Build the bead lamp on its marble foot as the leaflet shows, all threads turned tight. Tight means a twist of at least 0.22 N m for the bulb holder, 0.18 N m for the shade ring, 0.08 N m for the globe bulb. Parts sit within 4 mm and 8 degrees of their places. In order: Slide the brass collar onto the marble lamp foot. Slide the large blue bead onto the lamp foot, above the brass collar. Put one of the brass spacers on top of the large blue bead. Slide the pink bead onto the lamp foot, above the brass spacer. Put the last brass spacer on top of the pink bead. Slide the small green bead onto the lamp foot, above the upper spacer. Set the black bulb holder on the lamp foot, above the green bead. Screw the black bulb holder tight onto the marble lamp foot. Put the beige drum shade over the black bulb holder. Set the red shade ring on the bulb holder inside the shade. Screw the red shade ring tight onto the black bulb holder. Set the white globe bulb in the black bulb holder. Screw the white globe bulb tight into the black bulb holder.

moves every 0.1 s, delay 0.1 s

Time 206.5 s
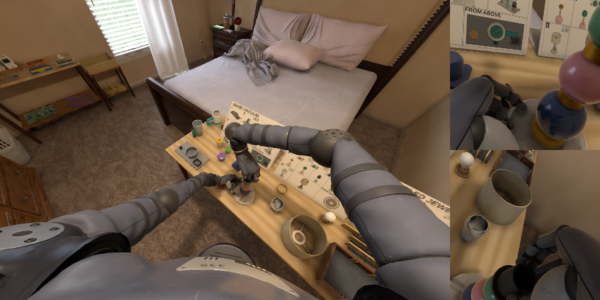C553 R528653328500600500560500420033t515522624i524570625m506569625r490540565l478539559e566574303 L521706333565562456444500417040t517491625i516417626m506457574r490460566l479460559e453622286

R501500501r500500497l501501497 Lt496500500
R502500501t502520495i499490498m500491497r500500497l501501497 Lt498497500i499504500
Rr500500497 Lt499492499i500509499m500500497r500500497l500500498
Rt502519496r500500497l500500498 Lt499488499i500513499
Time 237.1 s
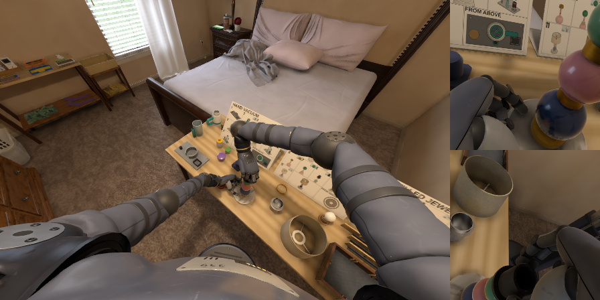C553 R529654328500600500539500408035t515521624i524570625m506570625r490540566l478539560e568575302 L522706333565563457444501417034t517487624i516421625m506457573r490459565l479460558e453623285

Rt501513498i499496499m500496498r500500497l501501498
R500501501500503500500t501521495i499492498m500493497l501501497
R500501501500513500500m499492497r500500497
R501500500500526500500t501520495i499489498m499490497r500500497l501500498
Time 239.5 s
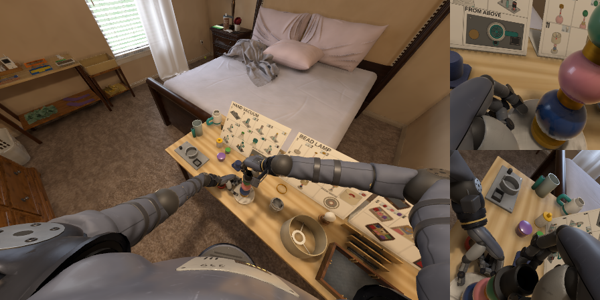C553 R528654328500600499445500583031t514524624i524569625m506570625r490543556l478542551e613579279 L521706333565563457444500417034t517488624i516421625m506457573r490459565l479460558e452623285

R500501501500553499500
R500501501500553499500e465533507
R500501501500553500500
R500501501500552499500e455528510
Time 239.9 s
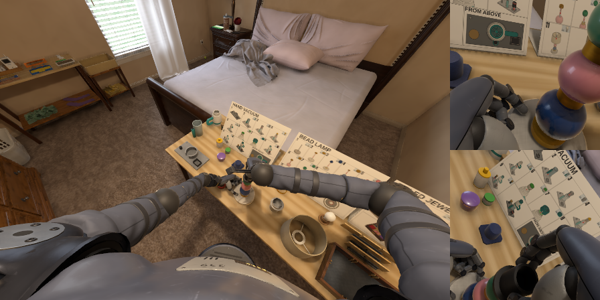C553 R529654328499600500518500598031t515523624i524569625m506569625r490543556l478542551e603595278 L522707333565563457444501417034t517488624i516421625m506457573r490459565l479460558e453623285

R500501500499545499500
R500501500499535499500t503514497m500494498
R500501500499521499500t501506499i500497499m500497499
R500500500499509499500t500499500i500501500m500501500
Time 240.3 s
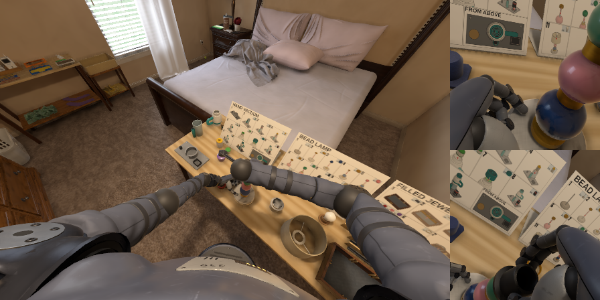C553 R529654328499600501570500571031t514523624i524569625m506569625r490543556l478542551e588605281 L522706333565563457444500417034t517488624i516421625m506457573r490459565l479460558e453623285

Rt500498500i500502500m500502500
Rt501497500i500503500m500503500
Rt501496500i500504500m500504500
Rt501496500i500505500m500505500r500498504l500499503
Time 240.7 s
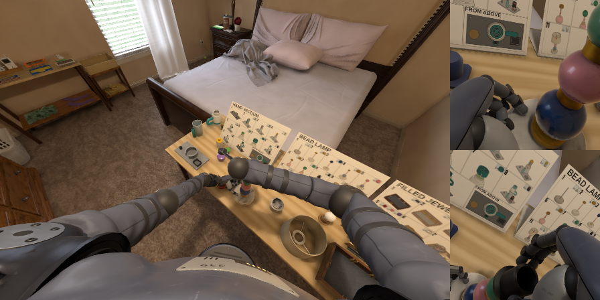C553 R529654328500600500573500568037t514520624i524572625m506572625r490543556l478542551e585606281 L522706333565563457444500417034t517488624i516421625m506457573r490459565l479460558e453623285

Ri500504500m500504500
Rt500498500r500498507l501498506
Ri500501500r500500504
Rr500500504l500500503
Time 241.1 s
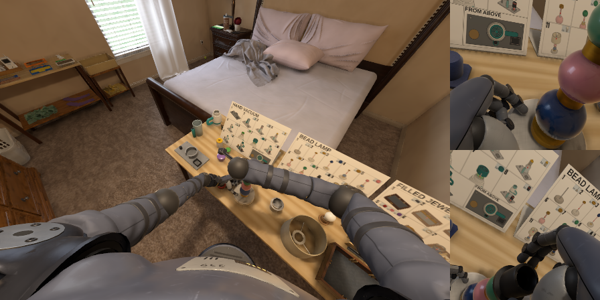C553 R529654328500600500573500568045t515517624i524576625m506577625r490541562l478540556e585606281 L522706333565563457444500417034t517488624i516421625m506457573r490459565l479460558e453623285

Rl500500502
R500501500500499500500r500500502
R500501500500490500500e510493501
R500500501500478500500r500499501l501500501
R501500501500463500500r500499501
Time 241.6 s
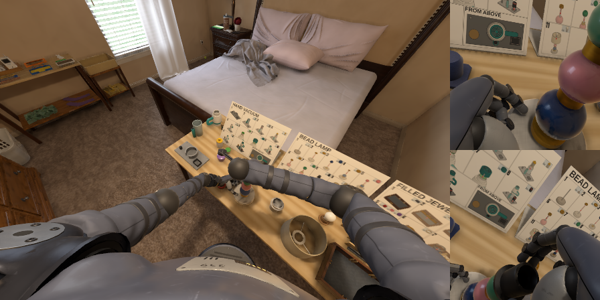C553 R529654328500600500569500572045t515516624i524577625m506577625r490541565l478539559e587605281 L522706333565563457444500417034t517487624i516420625m506457573r490459565l479460558e453623285

R501500500500452500500e542476493
R501500500500447500500
R501500500500446501500e541467491
R501500500499446501500
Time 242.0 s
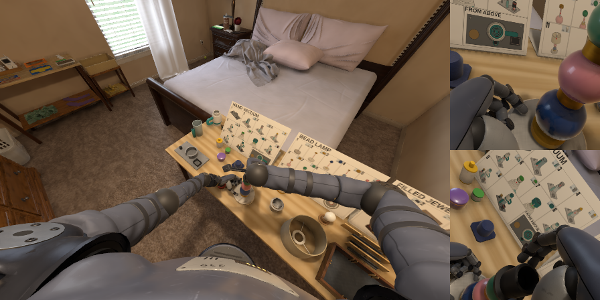C553 R529654328501600500511500599045t515516624i524577625m506577625r490540566l479539559e602595279 L522706333565563457444500417034t517487624i516421625m506457573r490459565l479460558e453623285

R500500500499446501500
R500499501500453501500e514463506
R500499502500463501500
R500500502500468501500
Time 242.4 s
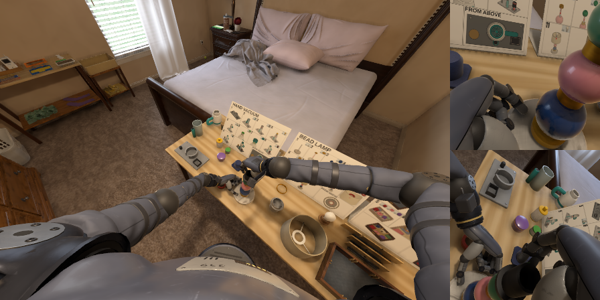C553 R528655328501600500438501579045t515516624i524577625m506577625r490540566l479539559e613580279 L521706333565563457444500417034t517487624i516420625m506457573r490459565l479460558e452623285

R500500501500470501500
R501499502500475501500
R501499503500479500500
R501500502500479500500e496506502
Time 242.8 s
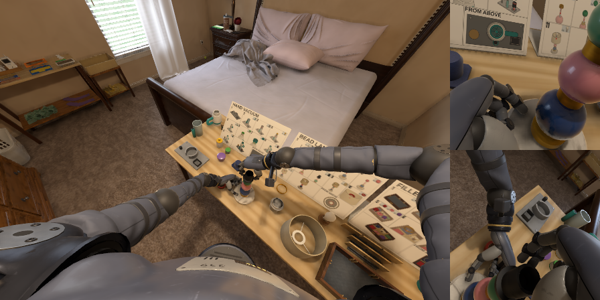C553 R529655328500600500411500545045t515516624i524577625m506577625r490540566l479539559e610565286 L522706333565563457444500417034t517487624i516420625m506457573r490459565l479460558e453623285

R500500501499478500500e501524494
R500500500499475500500e500531492
R501500500500466500500e491531498
R500501500500457500500
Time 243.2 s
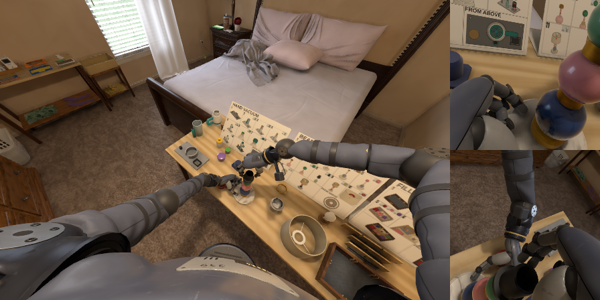C553 R529654328501600500401501513045t515516624i524577625m506577625r490540566l479539559e609572285 L521706333565563457444500417034t517488624i516421625m506457573r490459565l479460558e452623285

R499500501500450500500
R499500501500447500500
R499500501500446500500e454500526
R500501501500446499500
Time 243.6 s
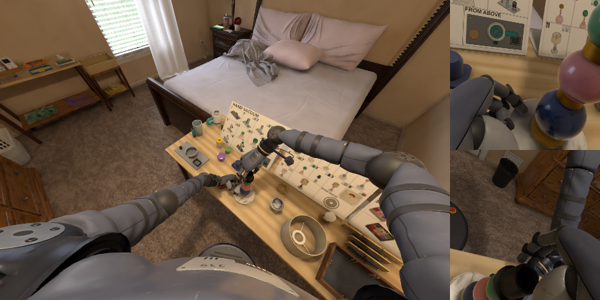C553 R529654328500600500417500445045t515516624i524577625m506577625r490540566l479539559e597579291 L522706333565563457444500417034t517488624i516421625m506457573r490459565l479460558e452623285

R501500502500445499500
R500501501500445499500e452494517
R500501501501445498500
R501500502501447498500t500503500i500497500m500497500
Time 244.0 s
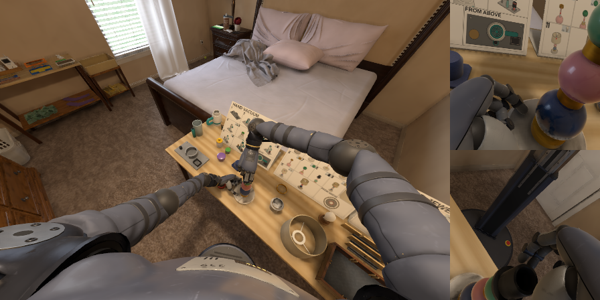C553 R528654328498600499483499402045t515516624i524577625m506577625r490540566l479539559e577578300 L522706333565563457444500417034t517488624i516421625m506457573r490459565l479460558e453623285

R501500502501455499500t500511500i500490500m500489500e476490507
R502500501501465499500t500505500i500498500m500498500
R502500501501480499500t500501500i500499500m500498500
R501500501500493499500t500501500i499499500m500498500
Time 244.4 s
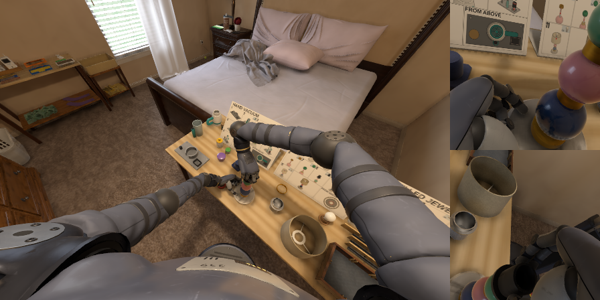C553 R529654328499600500548500412034t515522624i524571625m506570625r490540566l479539559e567574303 L522706333565562457444500417034t517488624i516421625m506457573r490459565l479460558e453623285

Rt501510498i499494499m500493498r500500499l500500499
Rt501519496i499490498m500490497r500500497l500500497
Rt502521495i499490498m500490497
Rt502521495i499490498m500489497r500500497l501500497
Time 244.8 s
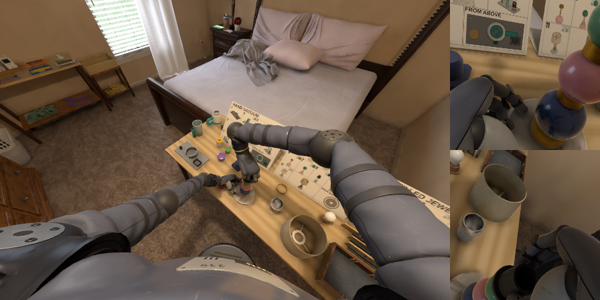C553 R529654328500600500553500415032t515523624i524570625m506569625r490540565l479539558e566574303 L522706333565563457444500417034t517488624i516421625m506457573r490459565l479460558e453623285

R500500501500505500500t502519495m500490497r500500497l501501498
R500501501500517500500t502520495l500501498
R501501500501530500500t502521494m499489496r500500497l500500498
R501501500501541500500l500500498e520506496
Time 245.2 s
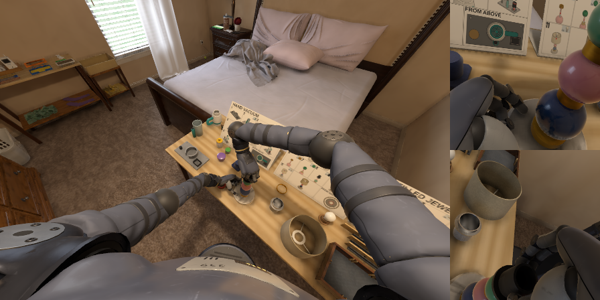C553 R529654328500600500543500410031t515524624i524570625m507569625r491540561l479540555e567575302 L522706333565563457444500417034t517487624i516420625m506457573r490459565l479460558e453623285

R501501501500548500500t502524493i498488497m499488496r499501497l500500498
R501501500500551501500t503527491i498487496m500487495l500501498
R501501500500552501500t503529490i498485496m500485494e542504487
R501501500500552501500i498486496r500501499l500501499
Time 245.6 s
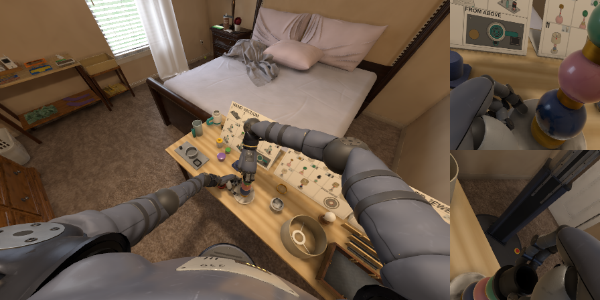C553 R529654328500600501477501403030t515524624i524569625m506569625r490541558l479540552e578578299 L522706333565563457444501417034t517487624i516420625m506457573r490459565l479460558e453623285

R500501500500552500500l500501499
R501501500500552500500t503528491m499486495r500501499e545501477
R501501500500551501500t503527492i498487497m499487496r500501499
R501501500501551501500t503525492i499488497m500488496r500501499e539493476
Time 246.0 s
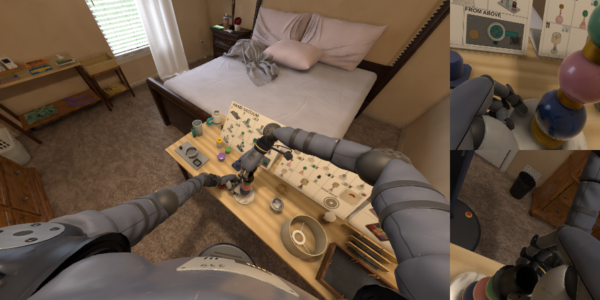C553 R529654328501600500415501447030t515524624i524569625m506568625r490542557l478542551e597579291 L522706333565563457444500417034t517488624i516421625m506457573r490459565l479460558e452623285

R500501500501547501500r500501499
R500501500500538501500t503523493i499488497
R500501500500531500500i498489497m500489496
R500501499500528500500t503522494
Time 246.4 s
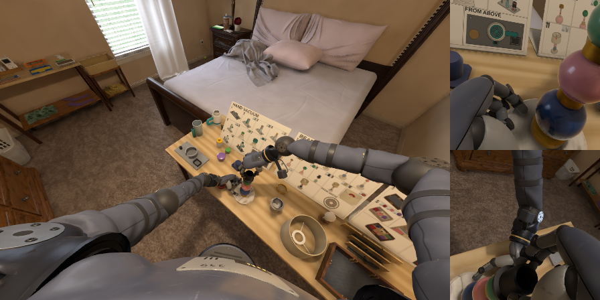C553 R529654329500600500401500513030t515524624i524569625m506569625r490543556l478542551e610575284 L521706333565563457444500417034t517488624i516421625m506457573r490459565l479460558e452623285

R500501499500528500500e508499493
R500501499500528500500t502519495i498491498m499490497
R500501499500528500500t503522494i498490498m499489496
R500501500500529500500
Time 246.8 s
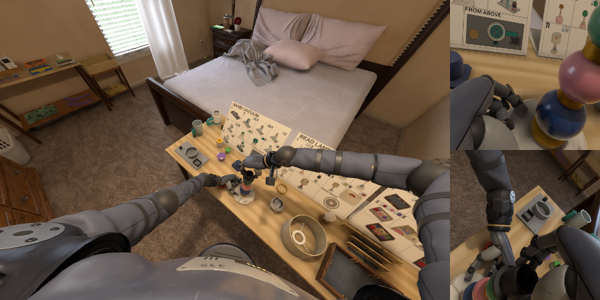C553 R529654328500600500415500552031t514523624i524569625m506569625r490543556l478542551e613574281 L522706333565562457444500417034t517488624i516421625m506457573r490459565l479460558e453623285

R500501500500529500500t505523493i499489497m500488495
R500500500500529500500
R500500500500529499500t505524493i499488497
R499501500500529499500t506525493m500487496
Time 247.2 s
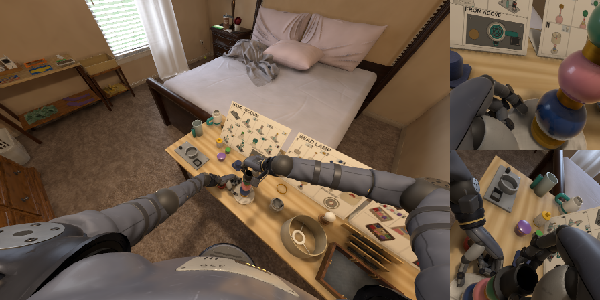C553 R529654328499600500444500583030t513524624i524569625m506569625r490543556l478542551e614585275 L522706333565563457444500417034t517488624i516421625m506457573r490459565l479460558e452623285

R499500500500529499500t506525492m500487495
R500500500500529499500
R500501500500529499500t508524493e481518504
R500500500500529500500m499487496
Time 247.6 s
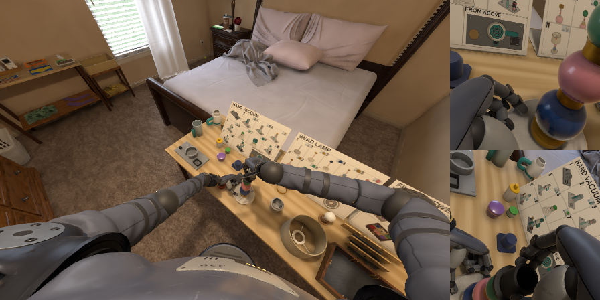C553 R529654328500600500483500599030t512524624i525569625m506569625r490543556l478542551e608595274 L521706333565563457444500417034t517488624i516421625m506457573r490459565l479460558e452623285

R500500501500529500500
R500501501499529499500t509522494i497489497m499488496
R500500500499524499500t510521494i497490497
R500500500500513499500
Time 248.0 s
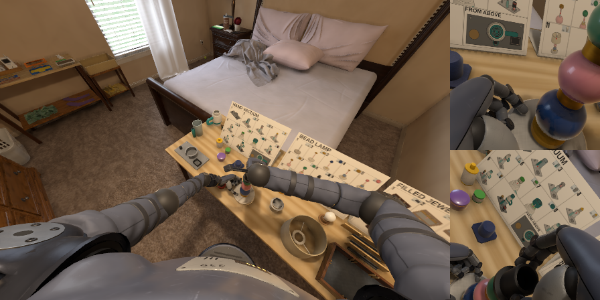C553 R529654328499600500525500597030t511524624i525568625m506569625r490543556l478542551e599602275 L522706333565563457444500417034t517488624i516420625m506457573r490459565l479460558e452623285

Rt511520495i498491498
hold
Rt512521495
R501500500499506500500t512520494m500489496e495500503
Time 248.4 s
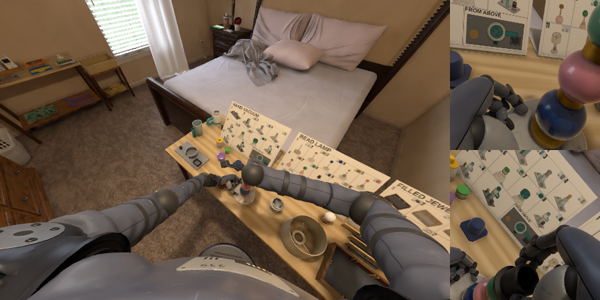C553 R529654328500600501535500594030t512524624i524568625m506569625r490543556l478542551e596604276 L522706333565563457444500417034t517488624i516421625m506457573r490459565l479460558e452623285

R501500500499518500500
R500501500500528500500
R500501500500531500500t510521494i497490497m500488496
R500500500500525500500t510522494i497489497e476509504
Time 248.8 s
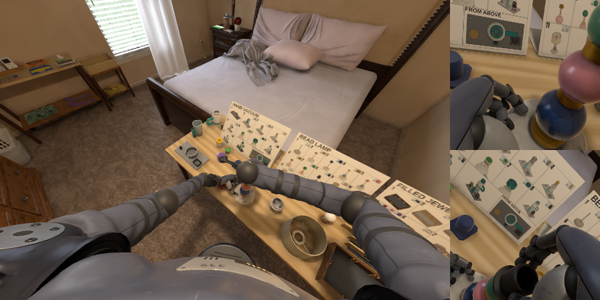C553 R529654328500600500555500583030t514524624i525568625m506569625r490543556l478542551e590607277 L522706333565563457444500417034t517488624i516421625m506457573r490459565l479460558e453623285

R500500500500514499500t511523493m499487495
Rm499486495
hold
Rt513522494
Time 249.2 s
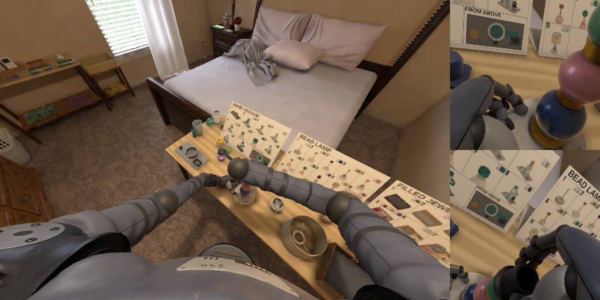C553 R529654328500600500573499569030t512524624i524568625m507570626r490543556l478542551e584609278 L522706333565562457444500417034t517488624i517421625m506457573r490459565l479460558e453623285

Rt508512497i498494498m499492497
R501500500t501501500i500499500m500499500
Rt500499500i500501500m500501500
Rt500498500i500503500m500503500
Rt501497500i500504500m500504500
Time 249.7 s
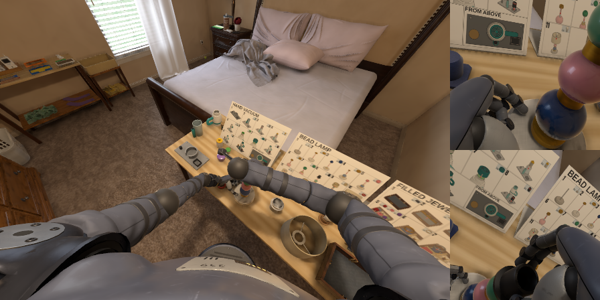C553 R529654328500600500573499569033t511522624i525569625m507571626r490543556l478542551e584609278 L522706333565562457444500417034t517488624i516421625m506457573r490459565l479460558e453623285

Rt502494500i499507500m500506500r500499502l500499501
Rt502495500r500499504l500498504
Rt502497500r500498507l501497504
Rl501499505
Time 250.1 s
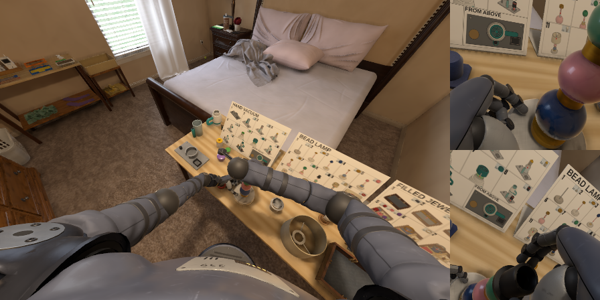C553 R529654328500600500573500568044t513517624i524576625m507577626r490542558l478541552e584609278 L522706333565563457444500417034t517488624i516421625m506457573r490459565l479460558e453623285

Rr500500503
Rr500500502l500500503
Rr500500502
Rr500500502l500500502
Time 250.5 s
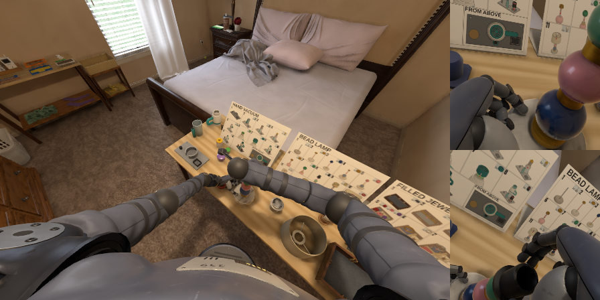C553 R529654328500600500573500568046t514516624i524577625m507578626r490541564l479539558e583609278 L522706333565563457444500417034t517488624i516421625m506457573r490459565l479460558e453623285

Rm499499499r500500502
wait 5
R500495500500498500500
R500489500500494500500
R500485501500486500500
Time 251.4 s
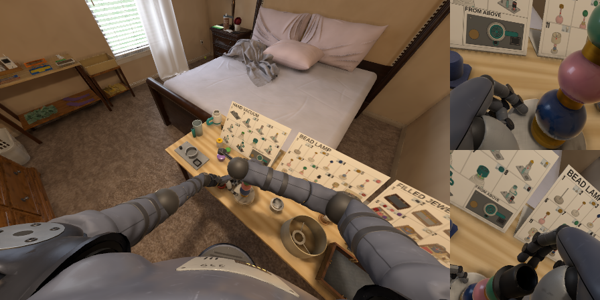C553 R529653328500600500572500569046t514516624i524577625m506577625r490541566l478539559e584609278 L522706333565563457444500417034t517488624i516421625m506457573r490459565l479460558e453623285

R500484501499480500500
R500486500499480500500
R500489500500483500500e518487501
R500494500500490501500
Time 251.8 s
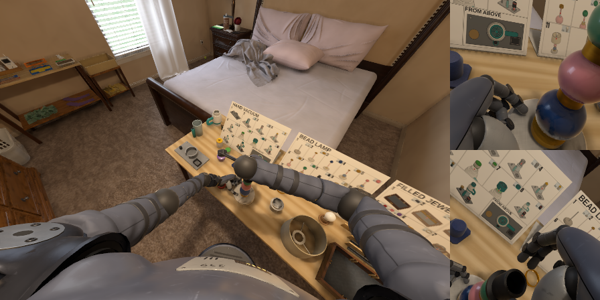C553 R528647328500600500553500585046t514516624i524577625m506577625r490541566l478539559e590605279 L522706333565563457444500417034t517488624i516421625m506457573r490459565l479460558e453623285

hold
R500500501500500500500
hold
hold
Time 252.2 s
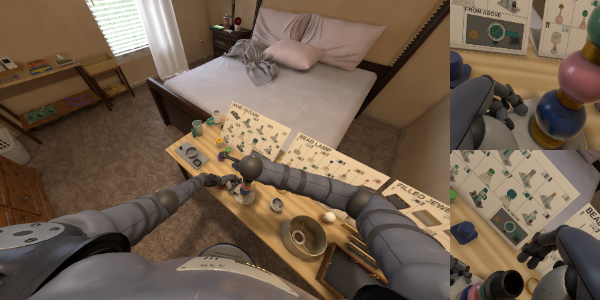C553 R528645328500600500545500589046t514516624i524577625m506577625r490541566l478539559e593603279 L522706333565563457444501417034t517488624i516420625m506457573r490459565l479460558e453622285

Rt501497501i500504501m500502501r500499501
Rt501488502i499511502m500509502r500497512l501498505
Rt501480501i498521501m499519502r498512540l501500526
Rt500477498i497520498m498524499r497542553l497523546
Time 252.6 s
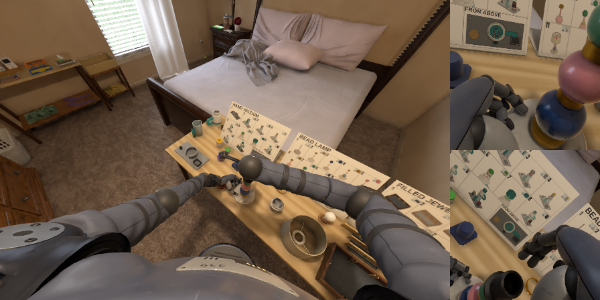C553 R528645328500600500545500589061t515509626i523586627m506583627r490538574l479538563e593603279 L522706333565563457444501417034t517488624i516420625m506457573r490459565l479460558e453623285

Rt500483497i498514497m498520498r497568539l492558538
Ri499507498r500547516l492562515
Rr501522500l497537498
Rr500510498l500513495
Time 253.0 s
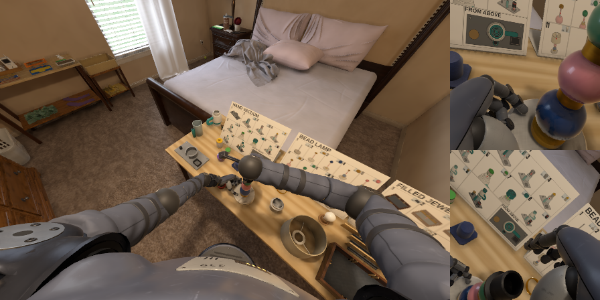C553 R528645328500600500545500589096t515489623i521603625m504606625r488599623l472595606e593603279 L522706333565563457444501417034t517488624i516420625m506457573r490459565l479460558e453623285

Rl500505497
R502501500500499501500t500510501i500493501m500494500r499497499l500500501
R510501498500496503500t500517501i500486501m500487500r500489500l500492504
R521498497500492506500t500516501i500486500m500487500r500489500l500493504
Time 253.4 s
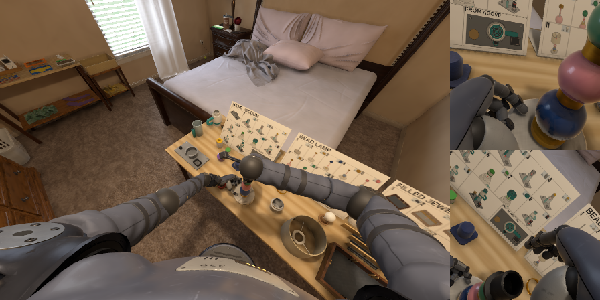C553 R529646328499600500544500590093t515494624i521600625m504603625r487602622l472601604e594603278 L522706333565563457444501417034t517488624i516420625m506457573r490459565l479460558e453622285

R533488502497488511500t500514500i500489500m500488500r500489500l500494503
R540477509494485514500t500514500i500488500m500488500r500489500l501490502
R542470515492484515500t500514500i500487500m500488500r500489500l501490502e549463476
R541472517491485516500t500512500i500488500m500488500r500488500l500488501
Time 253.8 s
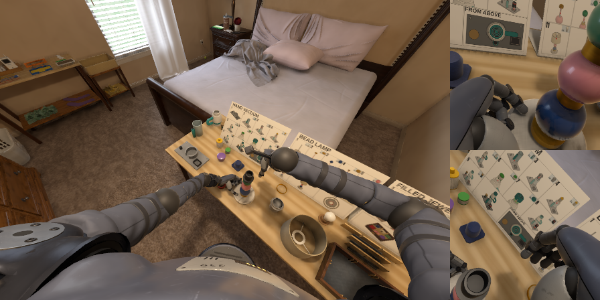C553 R543639330484598493526512596056t515513624i521583626m504586625r487587622l473588609e611596269 L521706333565563457444500417034t517488624i516420625m506457573r490459565l479460558e453622285

R540482515490486517500t500509500i500489500m500488500r500488500l500487500
R539496509491487518500t500501500i500495500m500489500r500488500l500488500
R538515498494487519500t500501500i500496500m500495500r500494500l500496500
R536529486496488518500t500498500i500499500m500501500r500496500l500497500
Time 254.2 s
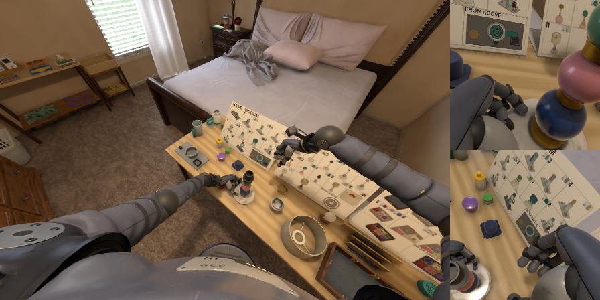C553 R559633333463589474500528596035t515522624i521571625m504571625r487572622l473573609e625584260 L522706333565563457444500417034t517488624i516421625m506457573r490459565l479460558e453623285

R532533475500490516500t500508499i500495499m500500499
R528533468503490513500t500503500i500499500m500498500
R525530462506490510500t500507499i500496499m500497500
R523528459507491509500t501514496i500492498m500495499
